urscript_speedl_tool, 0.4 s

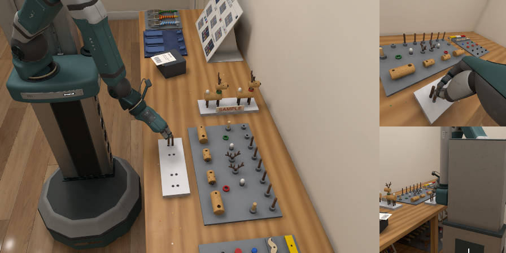R -64 804 770, 35 90 26, 60 0 -80, 0, tips 15 39 125, 16 58 126, 7 44 70. Base. Camera 1707, 1 71 71, 100 -2 0

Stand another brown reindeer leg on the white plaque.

speedl(in_tool([-0.013, -0.001, 0.021, 0.00, 0.00, 0.00]), a=5)
rq_move(255)
set_thumb([0.000, 0.000, 0.000])
set_index([0.000, 0.000, 0.000])
set_middle([0.000, 0.000, 0.000])
set_base([0.000, 0.000, 0.000])
